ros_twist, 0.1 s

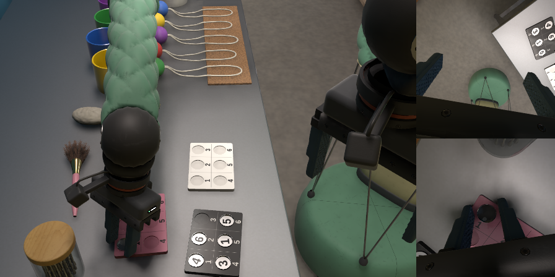R 969 -67 872, 25 3 -97, 16 -99 1, 33. L 832 240 1144, 0 0 -100, 0 -100 0, 110. Camera 1169 360 1516, -50 -54 -67, -73 68 0

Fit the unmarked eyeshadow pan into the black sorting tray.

right_twist: {linear: {x: 0.000, y: 0.000, z: 0.000}, angular: {x: 0.00, y: 0.00, z: 0.00}}
right_gripper: {position: 0.020}
left_twist: {linear: {x: 0.000, y: 0.000, z: 0.000}, angular: {x: 0.00, y: 0.00, z: 0.00}}
left_gripper: {position: 0.110}
